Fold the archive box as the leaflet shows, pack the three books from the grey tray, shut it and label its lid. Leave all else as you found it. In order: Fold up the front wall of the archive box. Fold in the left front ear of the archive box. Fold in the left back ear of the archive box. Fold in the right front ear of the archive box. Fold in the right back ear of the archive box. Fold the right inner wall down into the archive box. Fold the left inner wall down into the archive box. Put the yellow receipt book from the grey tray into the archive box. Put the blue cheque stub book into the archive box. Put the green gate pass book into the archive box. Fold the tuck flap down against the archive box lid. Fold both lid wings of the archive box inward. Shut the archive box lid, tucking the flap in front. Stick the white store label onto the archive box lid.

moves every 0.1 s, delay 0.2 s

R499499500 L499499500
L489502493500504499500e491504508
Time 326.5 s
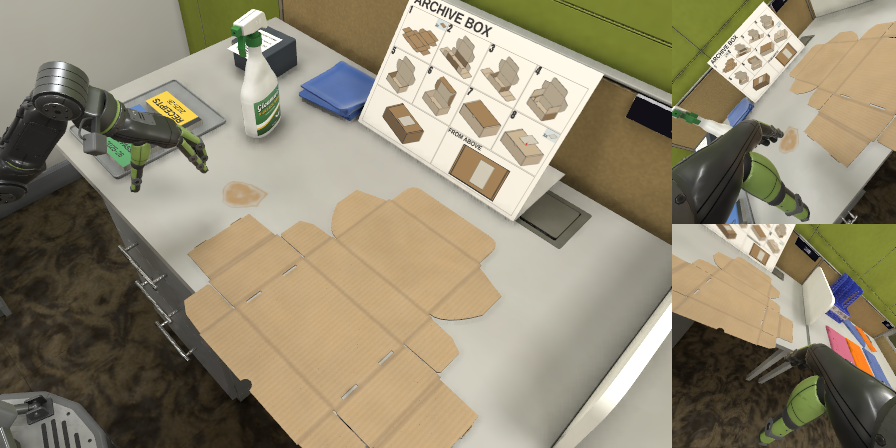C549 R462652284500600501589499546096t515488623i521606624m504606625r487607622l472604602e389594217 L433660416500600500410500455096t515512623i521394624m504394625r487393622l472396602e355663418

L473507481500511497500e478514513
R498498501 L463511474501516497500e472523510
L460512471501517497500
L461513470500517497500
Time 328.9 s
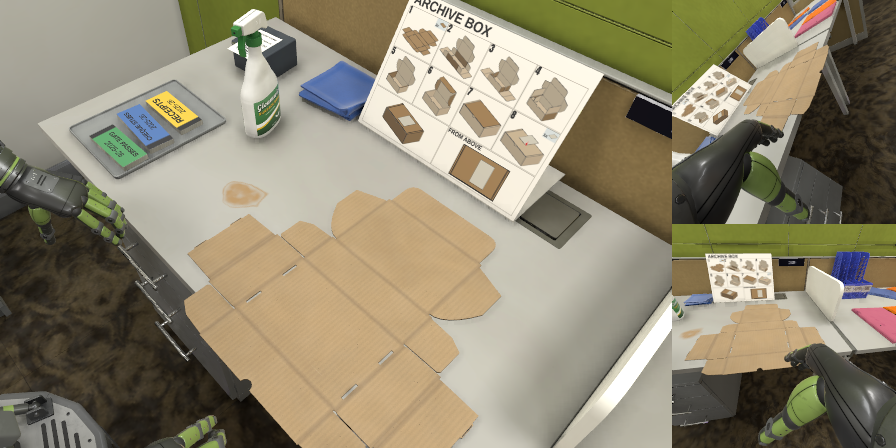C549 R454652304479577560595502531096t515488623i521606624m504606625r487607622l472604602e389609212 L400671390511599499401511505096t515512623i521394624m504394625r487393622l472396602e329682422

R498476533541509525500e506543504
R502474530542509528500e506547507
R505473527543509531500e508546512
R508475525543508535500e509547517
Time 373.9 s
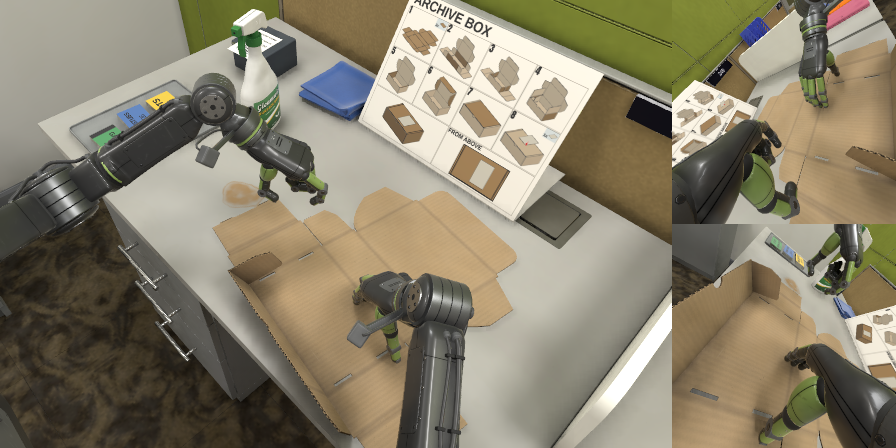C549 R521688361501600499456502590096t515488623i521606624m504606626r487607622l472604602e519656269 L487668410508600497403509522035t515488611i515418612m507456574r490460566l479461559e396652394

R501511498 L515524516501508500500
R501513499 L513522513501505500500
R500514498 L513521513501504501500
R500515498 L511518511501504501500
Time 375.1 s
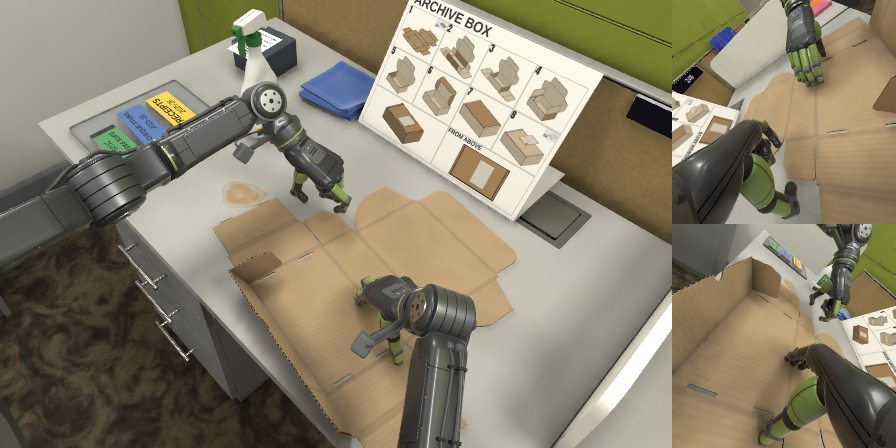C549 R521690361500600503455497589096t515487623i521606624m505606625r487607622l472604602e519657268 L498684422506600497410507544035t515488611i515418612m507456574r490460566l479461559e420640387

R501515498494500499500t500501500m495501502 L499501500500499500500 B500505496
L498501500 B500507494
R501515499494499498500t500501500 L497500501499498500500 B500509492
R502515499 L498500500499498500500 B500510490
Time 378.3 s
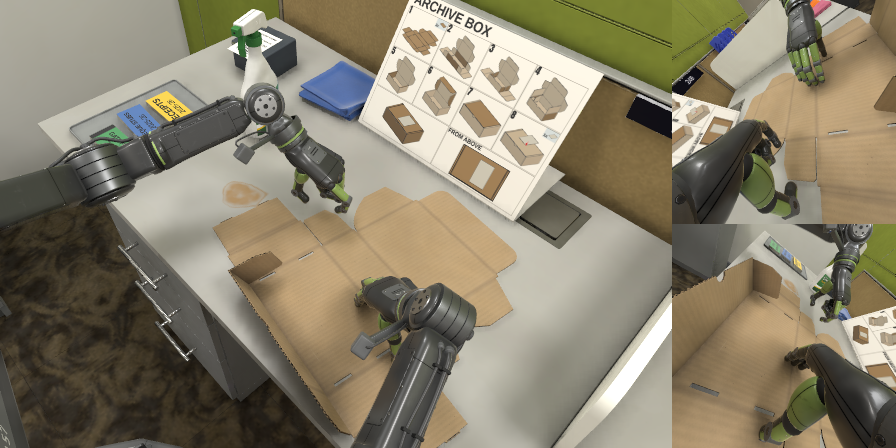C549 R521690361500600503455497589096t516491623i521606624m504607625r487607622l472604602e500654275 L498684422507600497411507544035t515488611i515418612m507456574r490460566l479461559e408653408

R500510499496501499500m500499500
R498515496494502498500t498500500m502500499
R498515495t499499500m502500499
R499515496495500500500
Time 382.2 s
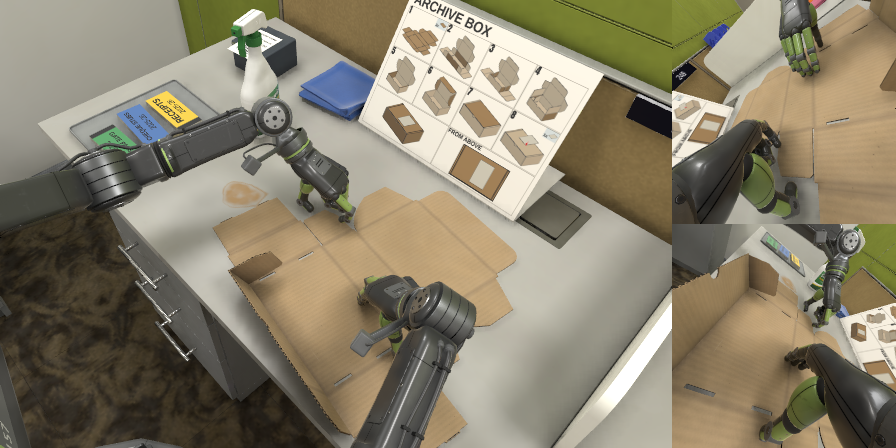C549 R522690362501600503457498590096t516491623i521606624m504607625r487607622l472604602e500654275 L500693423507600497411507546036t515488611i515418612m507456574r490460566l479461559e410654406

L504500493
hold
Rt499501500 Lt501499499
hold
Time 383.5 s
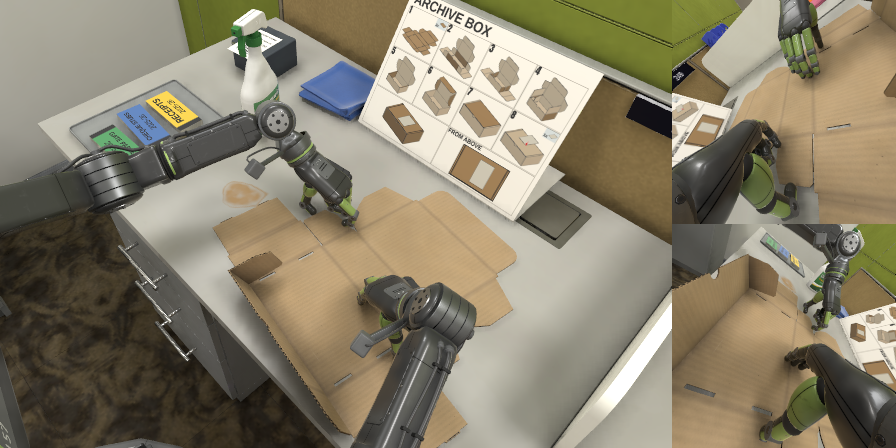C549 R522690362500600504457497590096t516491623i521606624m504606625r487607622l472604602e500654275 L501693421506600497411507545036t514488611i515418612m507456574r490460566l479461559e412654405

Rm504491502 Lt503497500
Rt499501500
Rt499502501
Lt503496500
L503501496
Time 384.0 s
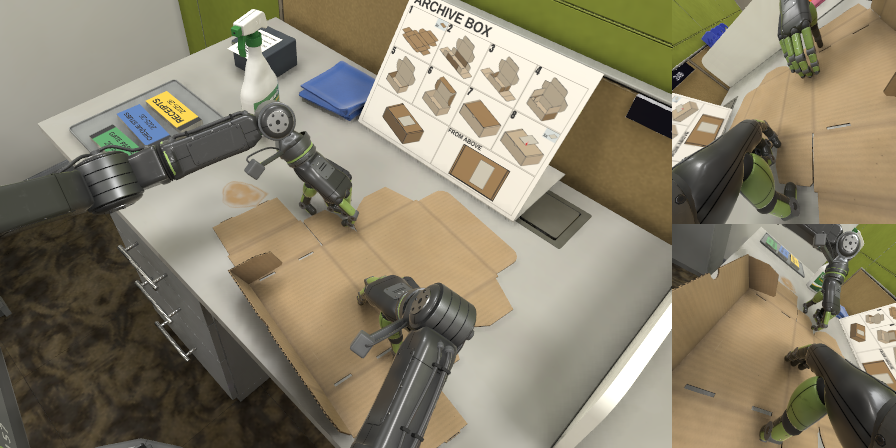C549 R522690362500600504457497590096t515491623i521606624m504606625r487607622l472604602e500654275 L501693421506600497411507545036t515488610i515418612m507456574r490460566l479461559e412654405

Rt499502500 L503498496
L503496495
L503493495
L503491495
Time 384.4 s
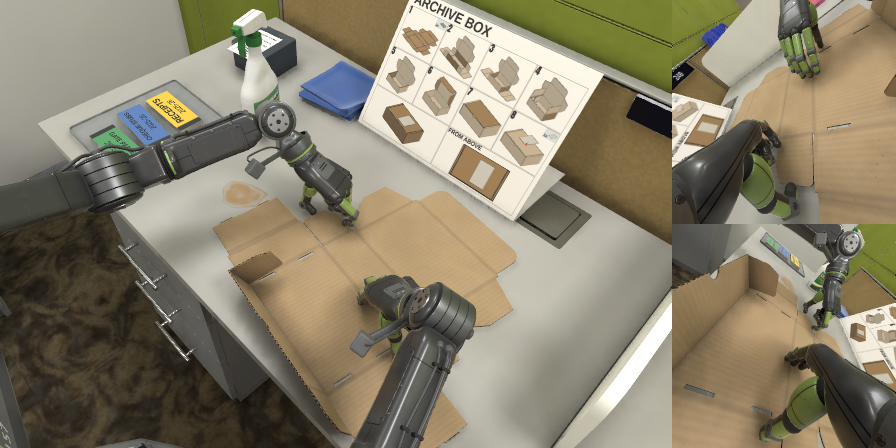C549 R522690362501600504457497590096t516491623i521606624m504606625r487607622l472604602e500654275 L502693421506600497411506546036t515489611i515418612m507456574r490460566l479461559e412653405

Rt498501500 L503490494
L503493494t504494499
L503496495
hold
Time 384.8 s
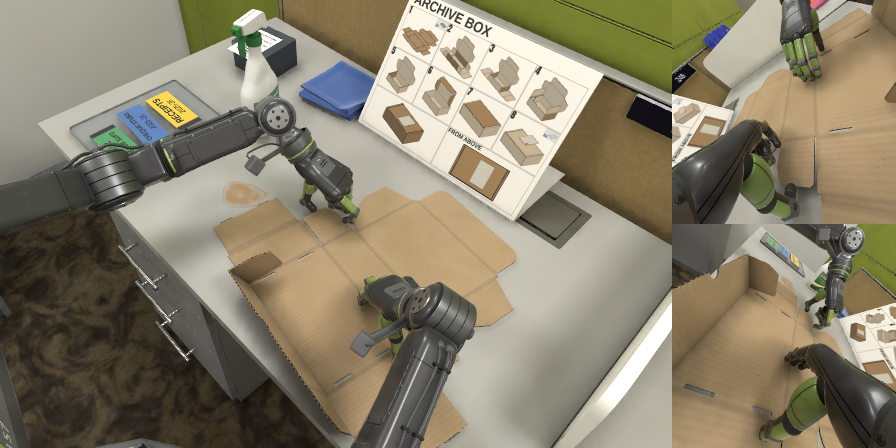C549 R522690362500600503457497590096t516491623i521606624m504607625r487607622l472604602e500654275 L502690421506600497411507546037t514489612i515418612m507456574r490460566l479461559e412653405

Lt504493498
hold
Rt498502500
L503498495t504493498
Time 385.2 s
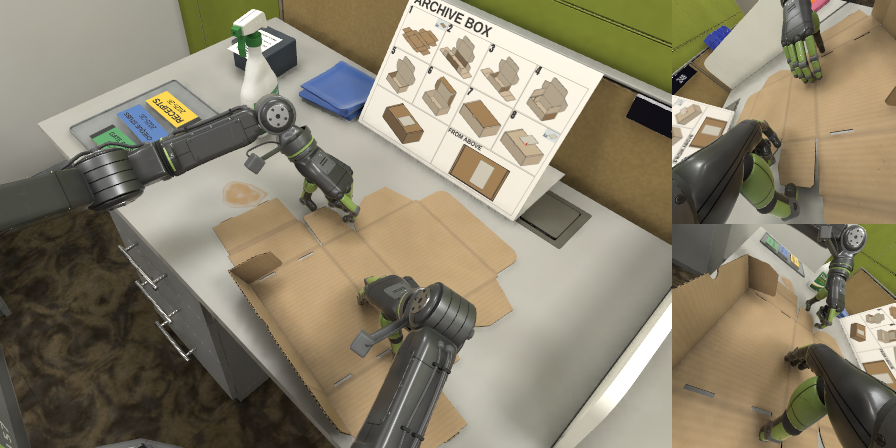C549 R522690362500600504457497590096t516491623i521606624m504606625r487607622l472604602e500654275 L502690421506600497411507546037t515489611i515418612m507456574r490460566l479461559e412653406

L504494493
Rt498503501 L506489491t504493498
Rm503492503 L508485488
L510484485
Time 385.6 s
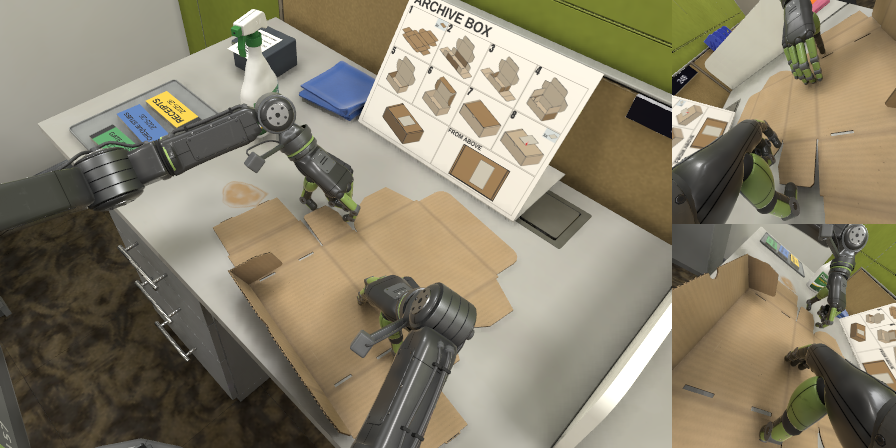C549 R522690362500600504457497590096t515491623i521606624m504606625r487607622l472604602e500654275 L502688420506600497411507546036t515488611i515418612m507456574r490460566l479461559e412652406

L512484483t505492498
Rt499502500 L513487481
Rm502495502 L515491478
Rt500501500m502496502 L516496476
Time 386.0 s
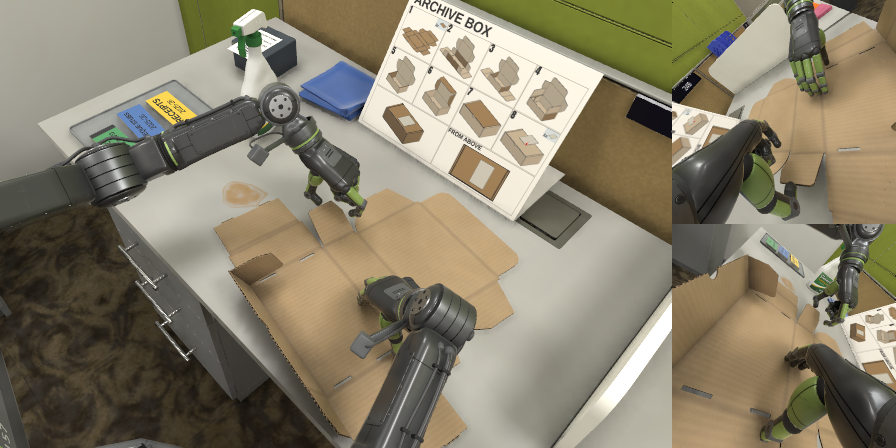C549 R522690361501600504457497590096t514491623i521606624m504604626r487607622l472604602e500654275 L505680416506600497411507546035t516488610i515418612m507456574r490460566l479461559e414650405

L516503476t502495501
Rm503496502 L515509479t501497502
Rt501501500m503496502 L512515483498500496500t499500503
L511515485495500491500t498503503
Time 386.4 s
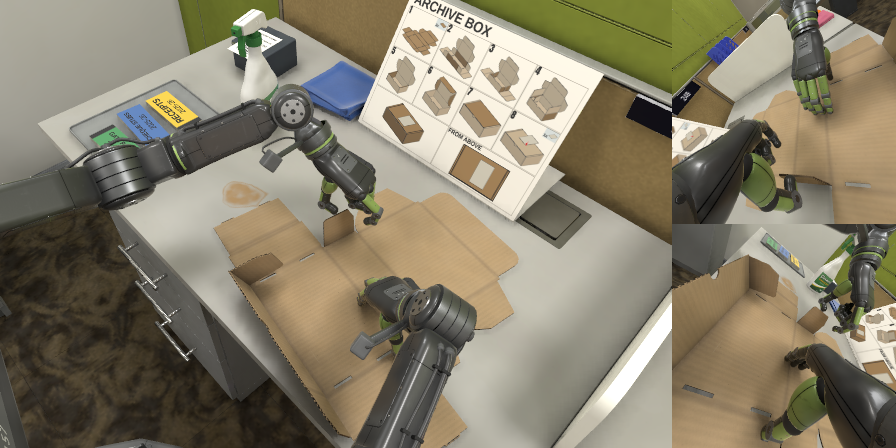C549 R522690361501600504457497590096t514492623i521606624m504605626r487607622l472604602e500654275 L511676406506600497411507546028t520480607i515418612m507456574r490460566l479461559e419648402

Rt501501501m502496502 L508512486495499490500t497504503
L507512486496499491500t497504502
Rm502497502 L506513489496500492500t498504501
Rt501500500 L506514492496501493500
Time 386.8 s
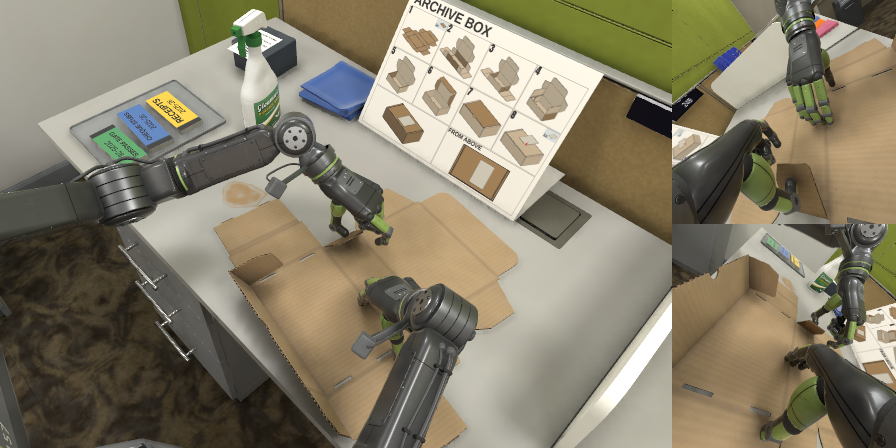C549 R522690361500600504457497590096t515492623i521606624m505605626r487607622l472604602e500654275 L516683400517598491412519545032t516484611i515418612m507456574r490460566l479461559e418654399

L504516494498500495500t499503500
Rm502498501 L502516496499500497500
L501513497499500499500
hold
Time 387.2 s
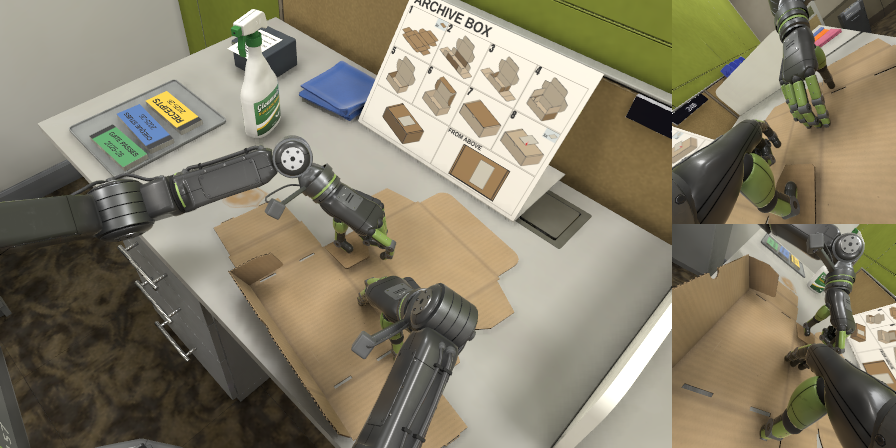C549 R522690361500600504457497590096t515492624i521606624m505605626r487607622l472604602e500654275 L519689396526596487415529544035t514488611i515418612m507456574r490460566l479461559e416661397

Rm502499502 L501498499500500502500
Rt502500500 L501483501501500504500
L499469504503500505500
L494464508504500507500t501501501e506473512
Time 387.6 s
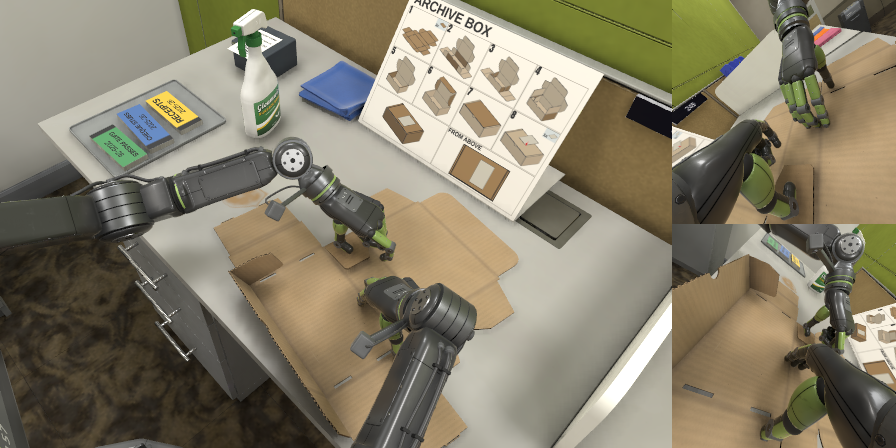C549 R522690361501600503457497590096t515492624i521606624m504605625r487607622l472604602e500654275 L519688396524596488414527544036t514488611i515418612m507456574r490460566l479461559e416661396

Rt502500500m502499502 L491465513504500508500t501499500
Rm502499502 L490468516504500508500t501499499
Rm502500502 L493481511
L497493504
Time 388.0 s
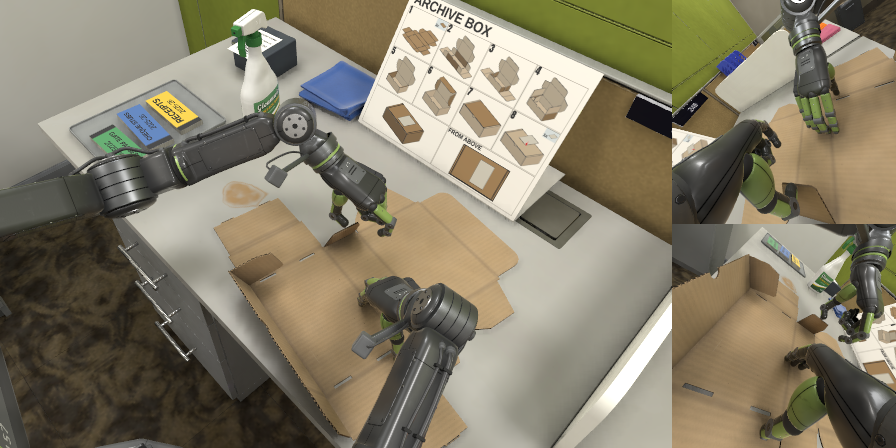C549 R523690361500600503457497590096t516492624i521606624m504606625r487607622l472604602e500654275 L516673400513599493412515545036t515489612i515418612m507456574r490460566l479461559e419651400

Rm501500502
hold
hold
hold
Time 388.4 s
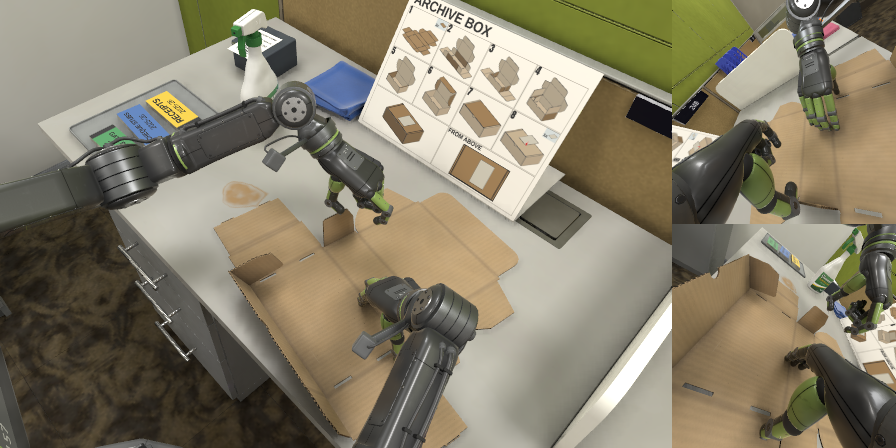C549 R523690361500600503457497590096t516492623i521606624m504606625r487607622l472604602e500654275 L514670402511599494412512545036t515488611i515418612m507456574r490460566l479461559e420647402

Rm501501502
hold
hold
hold
Rm501501501
hold
Rm501502501
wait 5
Rm500502501
hold
hold
hold
hold
Rm501503500
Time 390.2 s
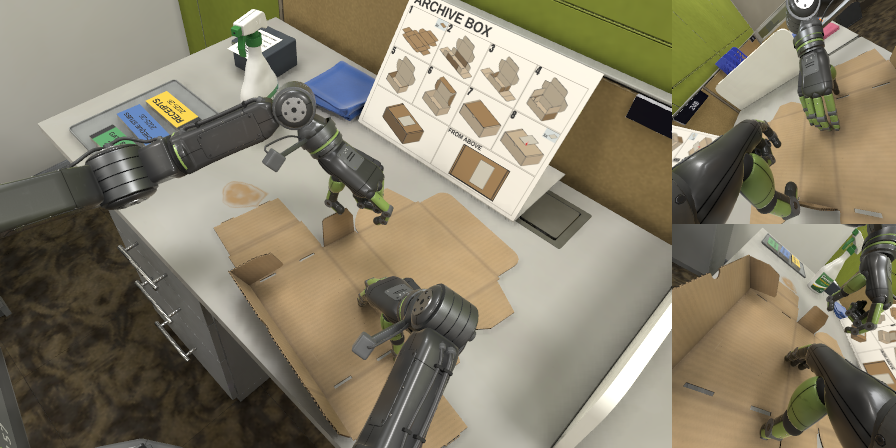C549 R522690361500600503457497590096t515493624i521606624m504606625r487607622l472604602e500654275 L514670402511599494412512545036t515488611i515418612m507456574r490460566l479461559e420647402

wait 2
Rm501503501
hold
R496513497
R496495496m501503502 L496496498500501501500
R494474495 L492493495501502501500
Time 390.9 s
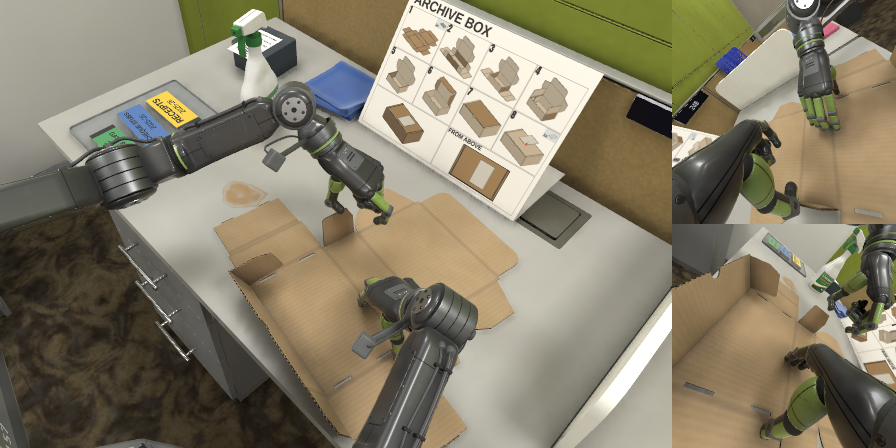C549 R522690361501600503457498590096t515493624i521606624m504606625r487607622l472604602e500654275 L514670402511599494412512545036t515488611i515418612m507456574r490460566l479461559e420647402

R491457492t500497500m501499501 L490490493501503500500
R486453484t498496499m500497499 L488490493501504501500
R481461476m499497499 L488491492501504501500
R478468471t499499500i500499501m499498499r500499500l500499500 L488493491501505501500
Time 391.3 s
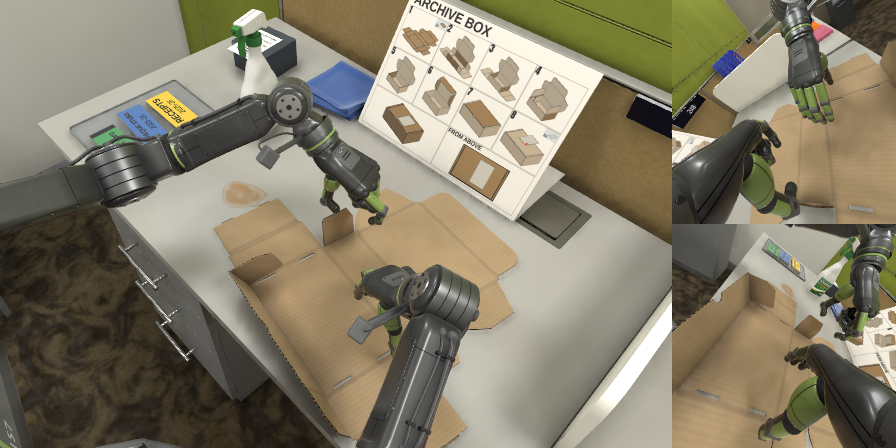C549 R520678358501600499456501590096t517490624i521606624m505609626r487607622l472604602e502650273 L511668401510599495413511549036t515488611i515418612m507456574r490460566l479461559e418647403

R477477469499502501500e504499470 L487495491500505502500
R477484470499505501500t500503501i500496501m500496500r500496500l500498501e502501469 L486496491501506502500
R480491473499511501500l500497502e500503469 L485496490501506502500
R482496476499516501500t500506501i500495501m500496500r500496500l500498501 L485496489501506502500
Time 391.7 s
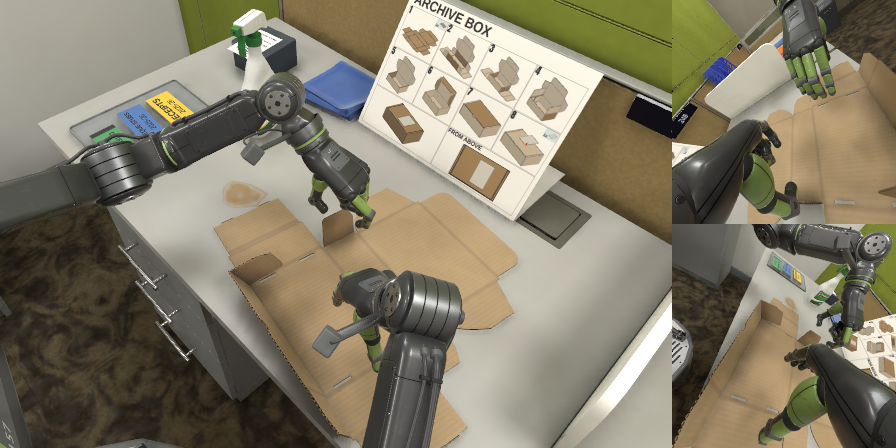C549 R511665345501600499458502591096t515488623i521605624m504605625r487606622l472603602e505649262 L506665397507600496417508555036t515488611i515418612m507456574r490460566l479461559e416648404

R484501478499518501500t500505501m500499500r500496500l500497502 L485498489501507502500
R486503480499518500500t500510502i500494501m500498500r500494500l500496502 L485499489501507502500
R487504481499518500500t499504500i500496500m500495500l500497502 L485499489501506502500
R487504481499518501500t499503499i500497499r500495500 L485499489501506502500t500501503i500499503
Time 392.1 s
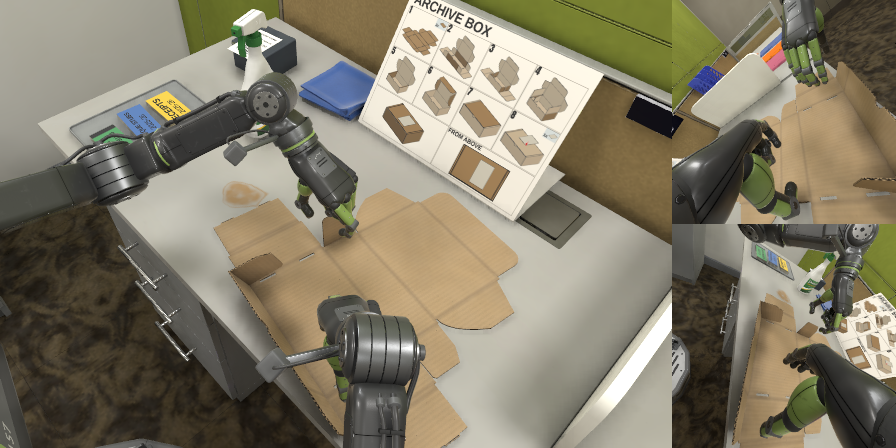C549 R503665334500600498481502598090t516495625i521599626m504602625r488600622l472600605e504650248 L500664392504600497423505563036t515488611i515418612m507456574r490460566l479461559e414649406

R486504481499518501500i500498499m500495500r500496500l500499501 L487500488501506501500
R486504482498518500500t500503500i500496500m500495500r500495500l500497501 L488500487501505501500t500502503i500497505
R487504483498518500500t500505500i500495500m500495500r500496500l501496502 L489501486501505502500t500502503
R487504483499518500500t500506500i500494500m500495500r500495500l500494502 L490501486501505502500t500503504i500497505
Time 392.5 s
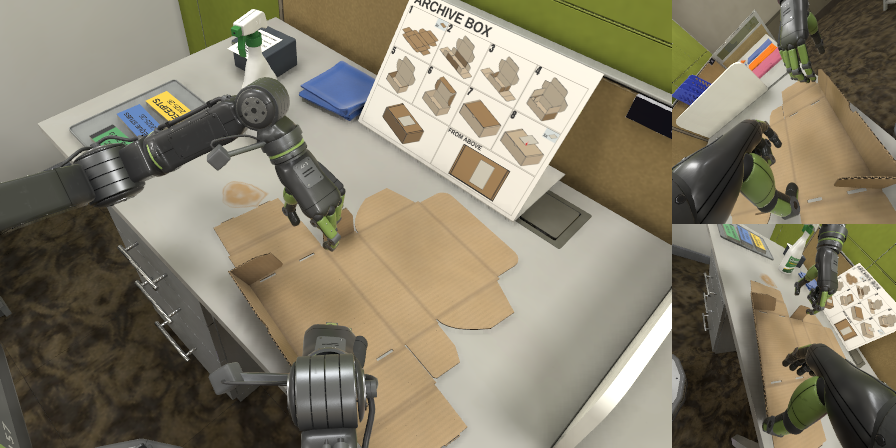C549 R498667326499600497509503600080t515500624i521594625m504596625r488593622l472596606e502651237 L494665387502600499429502570038t515489614i515417614m507456574r490460566l479461559e412651407

R487504483499519500500i500495500m500495500r500495500l500495501 L491501485501505501500t500504507i500497506
R486504483499519500500t500505500i500494500m500495500r500495500l500494501 L492501485500504500500
R486504484499518500500t500505500i500495500m500495500r500495500l500496500 L493502484500503501500t500507506i500496505
R487503485499517500500m500495500 L495503484500503501500t500505503i500494503
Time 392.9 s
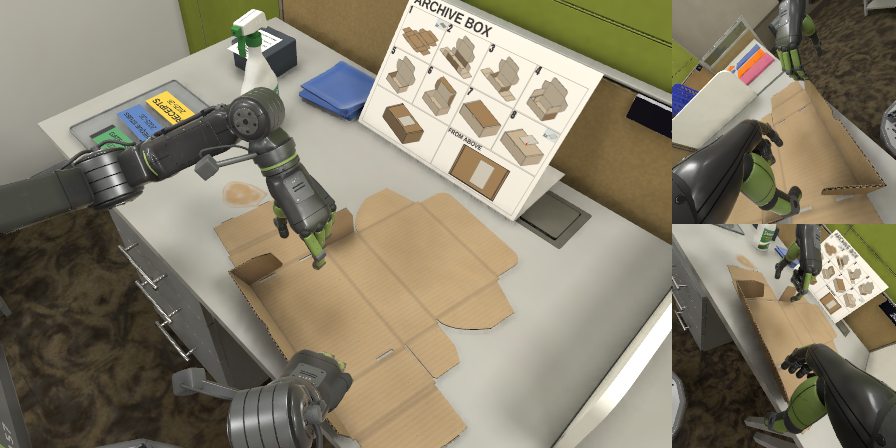C549 R493669318497600496537505593067t515506624i521587625m504589625r488587622l473588609e500651230 L490665381500600501434499575045t515494620i515412622m507456574r490460566l479461559e411652406

R492501491499511500500t500504500i500497500m500499500 L497502489t501504502
Rt501511500i500494500m500497500 Lt502502500
Rt500502500i500498500m500499500 Lt500501500
R499500500t500498500i500502500m500498500 Lt499501500
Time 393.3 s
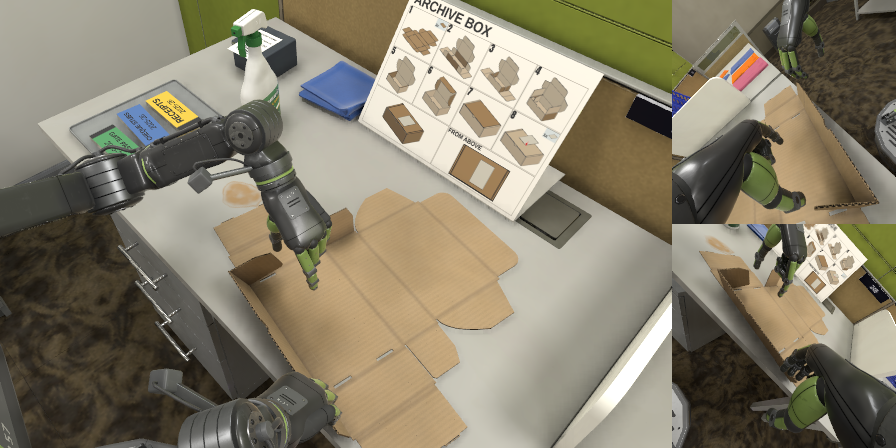C549 R489670313496600496555506583057t515512624i521582625m504585625r488583622l473585609e498651228 L488667375499600501437499577053t516499624i515406625m507456574r490460566l479461559e411654405

Rt500495500
hold
hold
hold
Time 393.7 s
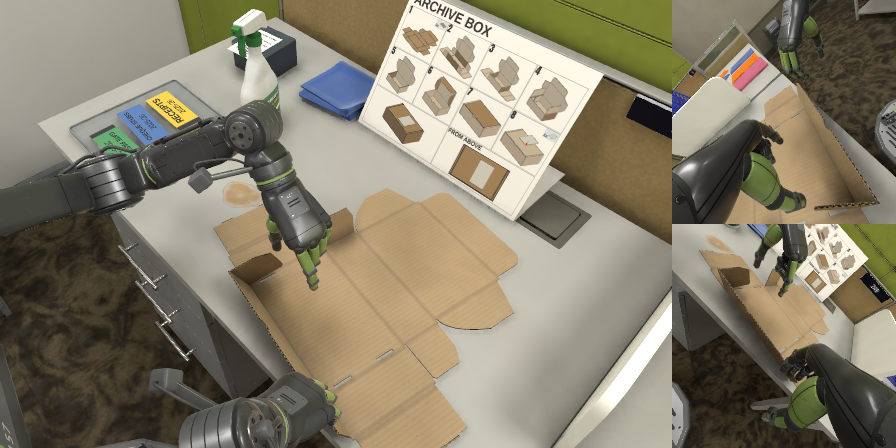C549 R489671313496600495555506583056t515512624i521582625m504583625r488583622l473585609e498651228 L488667375499600501436499577055t515501624i515406625m507456574r490460566l479461559e411654405

R498499501 L498498500
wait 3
R499498500 L499498500
Re502502503 Le501500502
Re503505505 Le502502502
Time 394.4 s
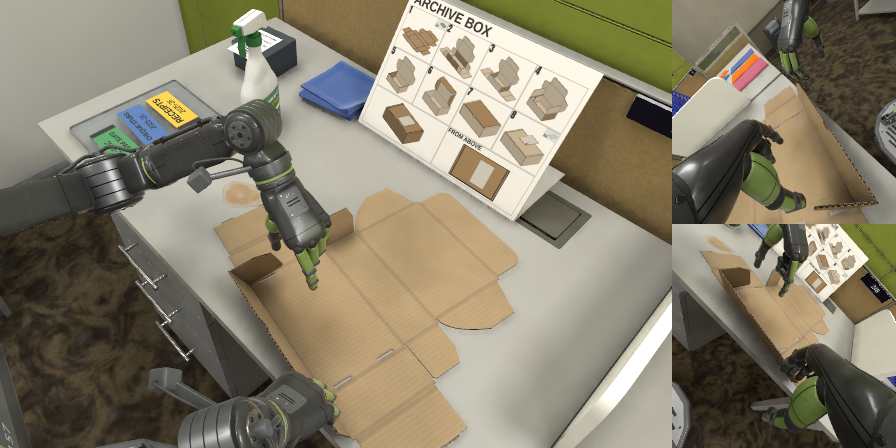C549 R488671313496600495555506583056t515512624i521582625m504583625r488583622l472585609e499652228 L488666375499600501436499577055t515501624i515406625m507456574r490460566l479461559e411654405

Re505508506 Le504505501
Re505508508 Le505507500
Re506509509 Le505508500
Re506509508 Le505507500
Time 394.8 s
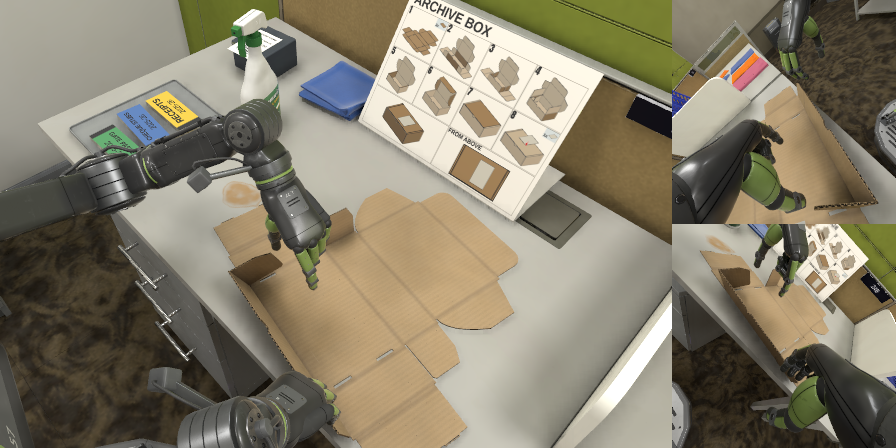C549 R488671313496600495555506583056t515512624i521582625m504582625r488583622l472585609e500654230 L488666375499600501436499577055t515501624i515406625m507456574r490460566l479461559e412655406

Re505508507 L499499500e504506500
R500499500e503506506 Le503504500
hold
hold
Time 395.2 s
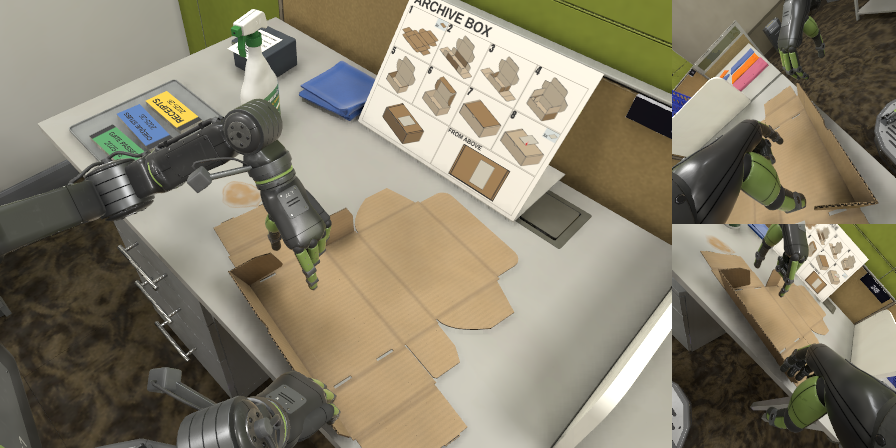C549 R488670313496600495555506583056t515512624i521582625m504582625r488583622l472585609e502657233 L488666375499600501436499577055t515501624i515406625m507456574r490460566l479461559e414659406

hold
hold
hold
R494501494499508500500t500503500i500497500m500497500r500497500l500497500e503491495 L498502493500501500500t500503500i500497500
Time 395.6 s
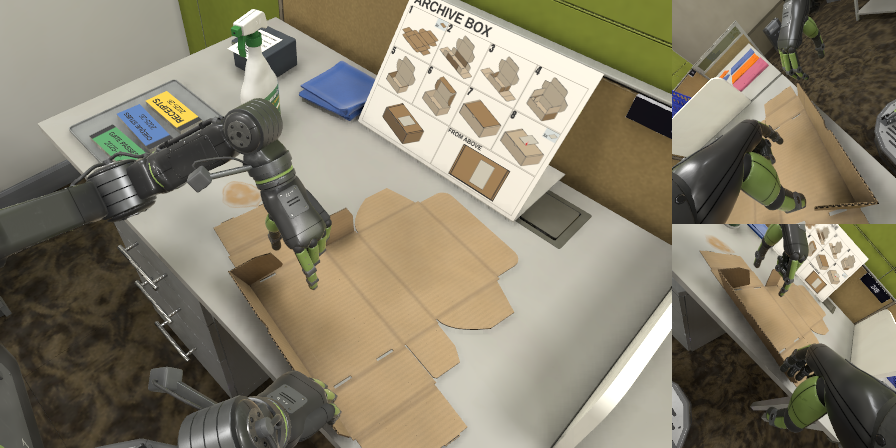C549 R488670313496600495555506583056t515512624i521582625m504582625r488583622l472585609e502658234 L488666375499600501437499577055t515501624i515406625m507456574r490460566l479461559e415659406

R489503488499515500500t500505500m500499500e503483494 L497503486501502500500t500505500i500495500
R492501490500511500500t500502500m500498500e501488495 L497501489
R497499497500504500500t500507500i500497500m500498500
Rt500499500i500499500
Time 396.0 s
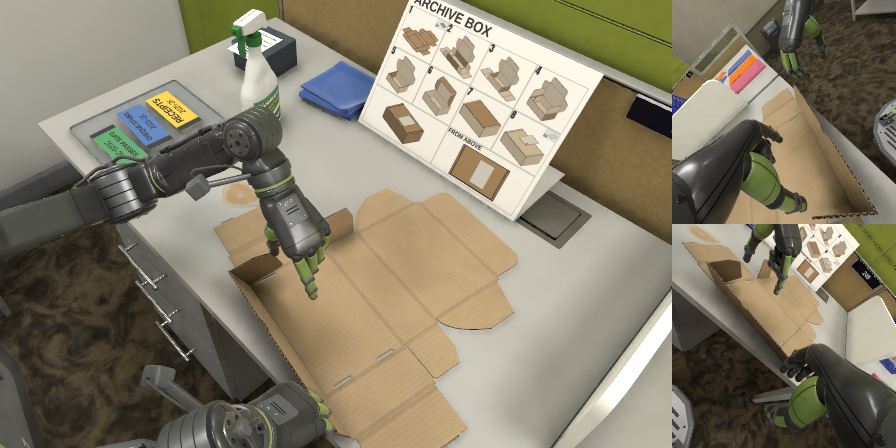C549 R486672310495600495565507575051t515515624i521580625m504581625r488581622l473582609e503655232 L488667371499600501438498578061t515505624i515401625m507456574r490460566l479461559e415660405

Rm500499500
R499499500i500501500
Rt500496500i500505501m500496498r500498500
Rt500489501i498513501m500479488r500484494l501493500
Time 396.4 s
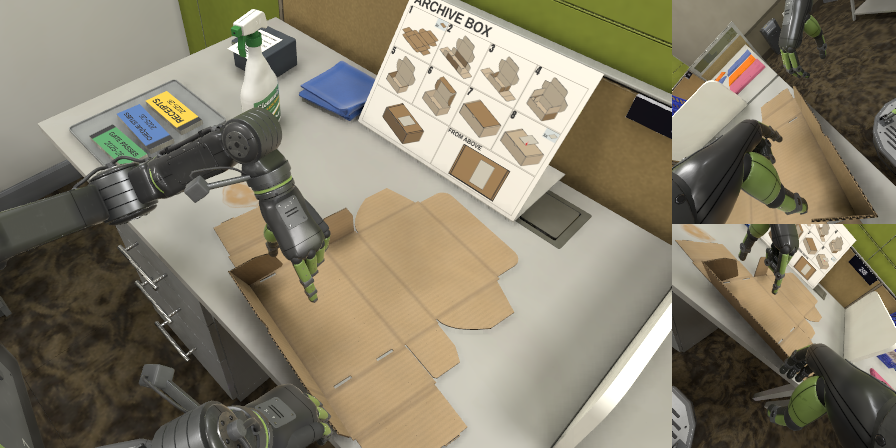C549 R486672310495600495567507574049t515515624i521579625m504579625r488580622l472582609e503654232 L488667371499600501438498578062t515506624i515401625m507456574r490460566l479461559e415660405

Rt500480500i496521500m501467468r501469479l504472492
Rt500478499i495519498m502473459r502464456l507458471
Rt500484498i496512497m502487468r502478454l505468457
Ri498505498m501499484r501493473l502487464
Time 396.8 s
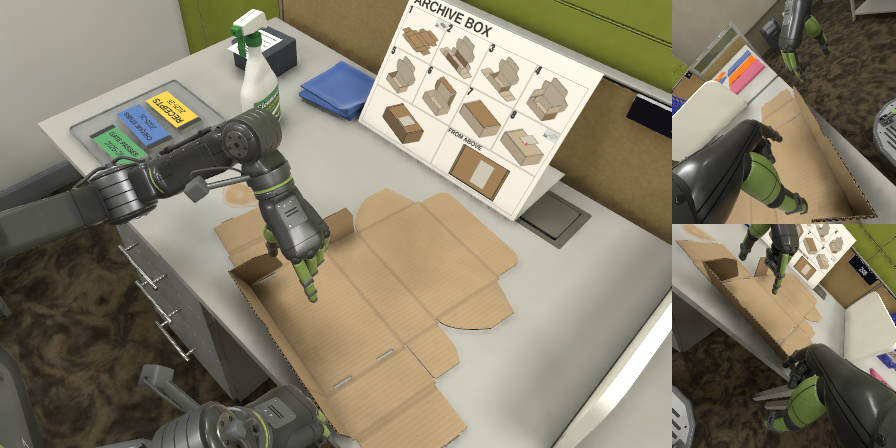C549 R486672310495600495566507574060t515499625i518598626m505550601r488554607l475561605e503654232 L488667371499600501438498578062t515506624i515401625m507456574r490460566l479461559e415660405

Rm500499492l500499480
Rr500500498l500501493
Rr500500498l500501497
Rm500500499r500500498 Li500499500m500500501
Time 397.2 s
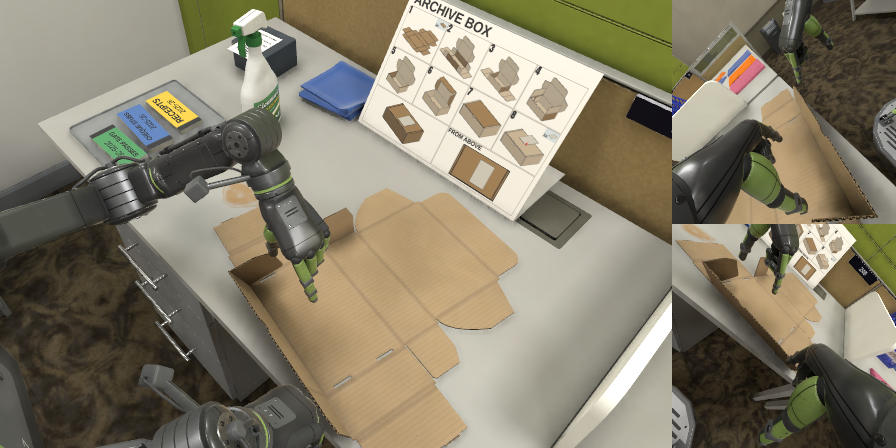C549 R486672310495600495567507574071t515488623i515603625m506544576r490540570l479538562e503654232 L488667371499600501438498578062t515506624i515401625m507456574r490460566l479461559e415660405

Rr500500498 Lt500506498i501492497m499498509r500500503l500500501
Rr500500498 Lt499517494i503482492m498480531r499497520l501501511
Lt498524488i505475486m497443539r495465546l498487536
Lt501523485i505479485m499421522r494423539l493447542
Lt499514489i503487489m500440503r497422517l489420515
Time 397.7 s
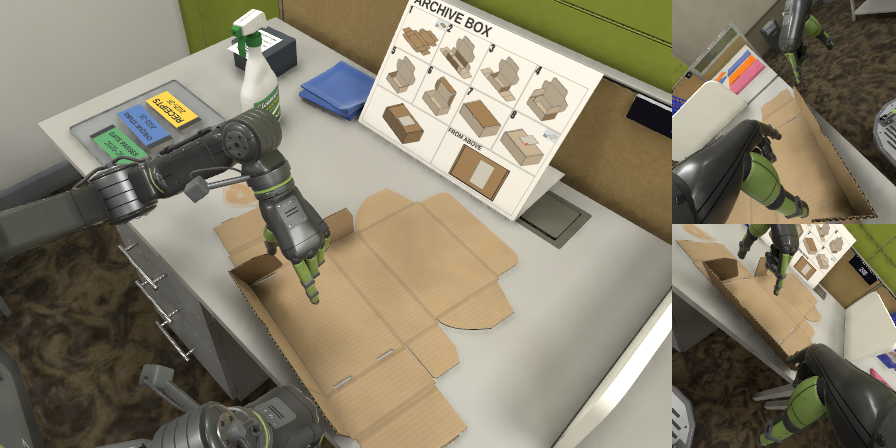C549 R486672310495600495566507574071t515488623i515603625m506543574r490540567l478539560e503654232 L488667371499600501438498578075t515513622i516392622m505453588r490460572l479461563e415660405

Lt501506494m500471494r501451495l491433488
Lt500502497m500488495r503484494l498466479
Lm500494497r502489494
Lr501492495l501495495
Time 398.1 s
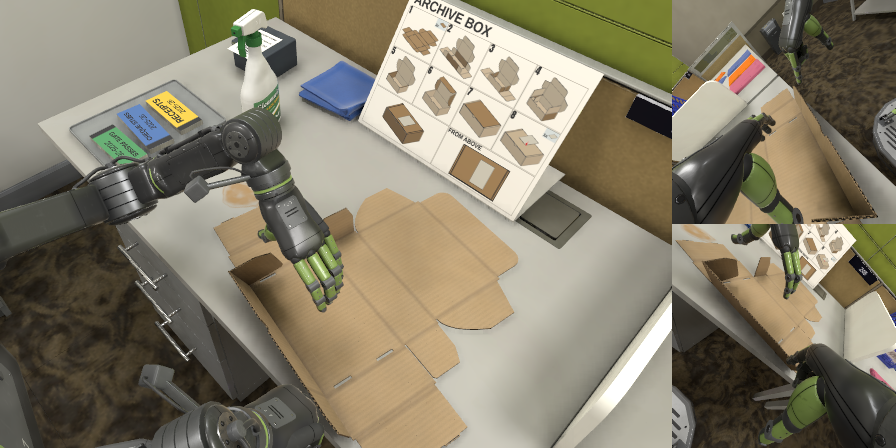C549 R486672310495600495566507574071t515488623i515603624m506543574r490540566l478539560e503654232 L488667371499600501438498578096t514536608i521371607m504376611r486380610l469387595e415660405

hold
hold
hold
hold
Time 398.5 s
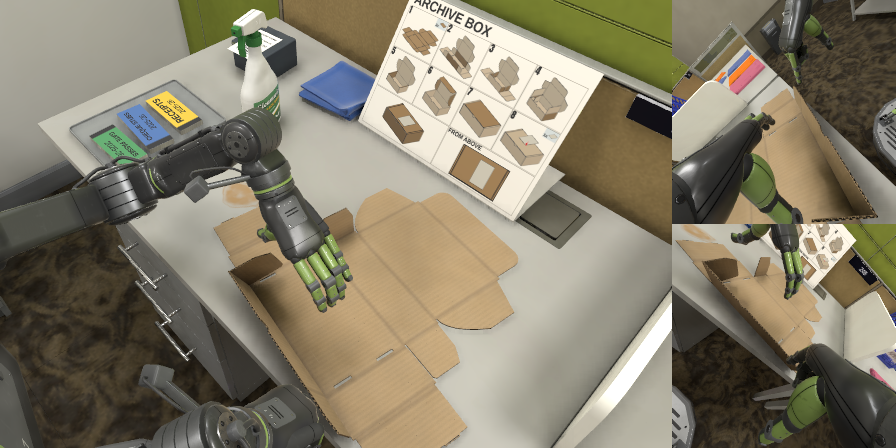C549 R486672310495600495566507574071t515488623i515604624m506543574r490540566l478539560e503654232 L488667371499600501438498578096t515536606i521370607m504370608r488369604l469376584e415660405

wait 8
R499507501t500510502i500491501 L495516497t500494506i500510508m500509508r500510508l502509509
R500515503t500515501i500488501 L491533495t500488510i500512510m500512510r500512510l503511511
R500518503t500515499i500489500 L490538495i500512510m500512510r500512509l502512511
R501518503t500511493i500495498 L492533496t500493505i500511508m500513508r500512508l500511508
R502517503t500512486i500492488 L494529497t501505497i500513508m500513508r500512507l499510506
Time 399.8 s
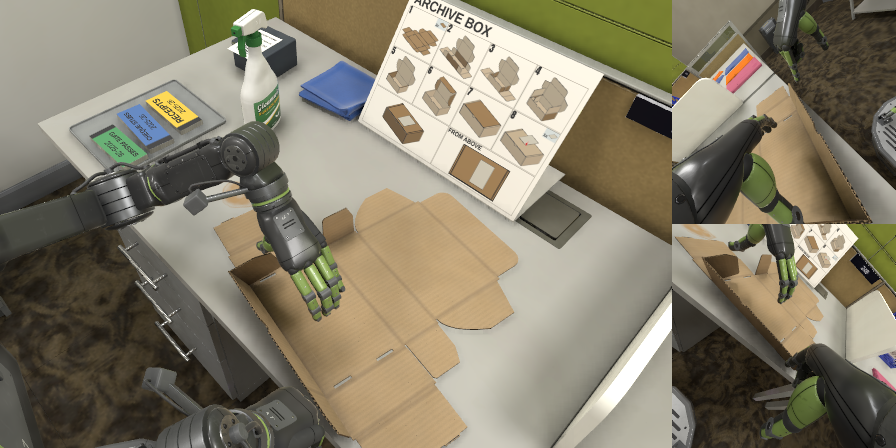C549 R486675311495600495566507574058t515496624i515595627m506543574r490540566l478539560e502656231 L486675370499600502438498578096t515531612i521378613m504377615r488377611l472385594e412665405

R504516503t500509489i500490488 L496525498t500509493i500514507m500513505r500511506
R505516503t500507501i501491497m500500499r500501498l501500499 L497522498t500507494i500509503m500507502r500508503l499500500
R506514503t500499499i500500496m501500500r500501500l501500500 L498518499t500494503i500503501m500499499l500496498
R513501503t499497498m500500501 L498514501t500489507i500502501m500499501r500504500l500497499
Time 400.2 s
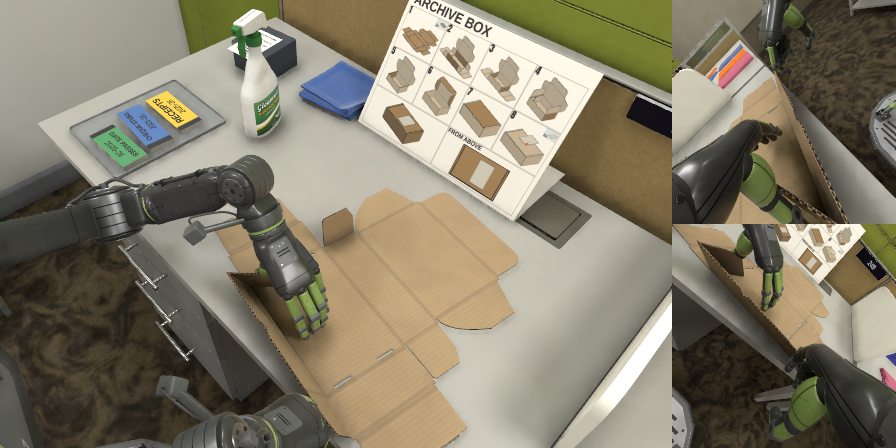C549 R487683312495600495567507574035t515513612i515582616m506543574r490540566l478539560e501659229 L483688369499600501438498578096t515530613i521393624m504393625r488392620l472401605e407673405

R522489504t500496500i500505500m500500501 Lt500489507m500500502
R527486508t500497501i499505501 Lt500492504i500503501
R527489511501502499500t500497504i499507506 Lt500494503i500504501m500501502r500501500
R523491515502504498500t500496506i499507506 Lt501494502i500505501m500502502l500501500
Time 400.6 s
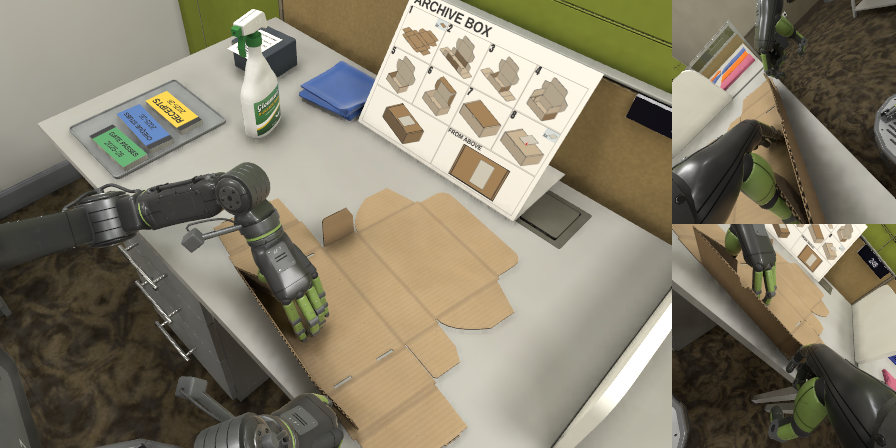C549 R493684313495600495566507574036t515512613i516581614m506543575r490541566l479539560e500659228 L484690368502600499438502578096t515523617i521397625m504395623r488398621l472399604e405675404

R517493517502505498500i500507506 Lt501494502i500505501r500501500l500501501
R510496519502506497500t500494507i501507507 Lt501494502i500505502m500503503
R504499521503507496500i501507505 Lt500495502i500505502
R498500522503507497500t500494503i501506502 Lt500495502i500506502
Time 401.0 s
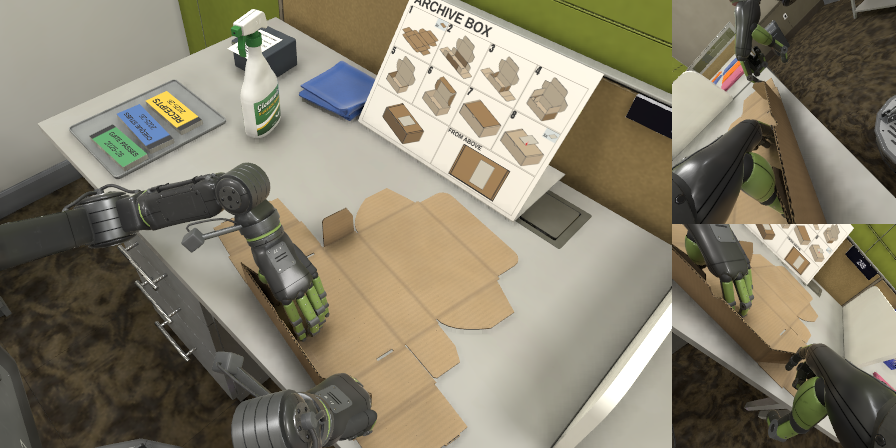C549 R503680319497600497570504571044t515507619i514589622m506543575r490541566l479539560e502659233 L484690368503600499438503578096t515515620i521400626m504396624r488399621l472400604e404675404

R492499523503506497500t502495501i501502500 L498512501t500496501m500503502
R487497522502505496500t501496500 Lt500496501i500505501
R485495520502505497500t500502499i501501499 Lt501495501i500506501m500504502
R486499520502505497500t499509493i500494499e502500528 Lt501494501i500507501r500501500
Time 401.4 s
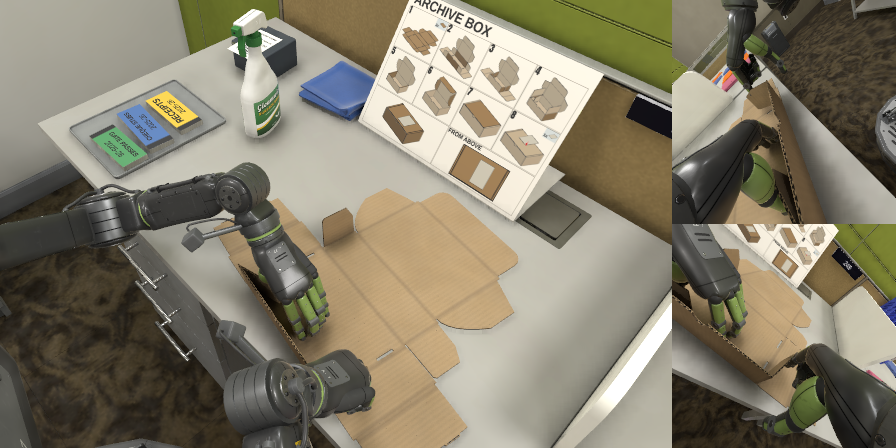C549 R503680329501600502577498564055t515500625i515597626m506543575r490541566l479539560e504662244 L484690368503600498438503578095t515509622i521402627m504397624r488399621l472400605e404675404

R489505520502505497500t499513487i500492496e499503527 Lt501492502i500508502m500505502
R492509517501504498500t500513484i499491492e497507521 Lt501488503i500512501m500511501
R493510514t501512488i501488482e497506515 Lt501476505i500514501
R496508508t501505494i501489485 Lt501484504i500509500m500509501
